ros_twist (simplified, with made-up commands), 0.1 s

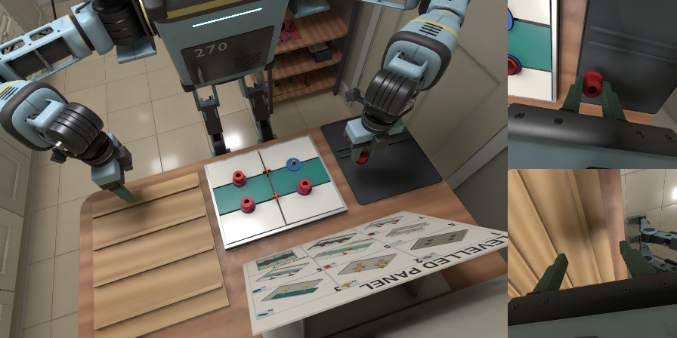R 400 -346 106, 1 1 -100, -100 0 -1, 81. L 510 223 87, 2 0 -100, 5 100 0, 28. Base. Camera 811 -108 701, -50 9 -86, 30 95 -7

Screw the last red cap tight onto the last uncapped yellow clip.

right_twist: {linear: {x: 0.000, y: 0.000, z: 0.000}, angular: {x: 0.00, y: 0.00, z: 0.00}}
right_gripper: {position: 0.081}
left_twist: {linear: {x: -0.067, y: -0.182, z: 0.000}, angular: {x: -0.01, y: -0.01, z: 1.64}}
left_gripper: {position: 0.000}
cmd_vel: {linear: {x: 0.000, y: 0.000}, angular: {z: 0.00}}
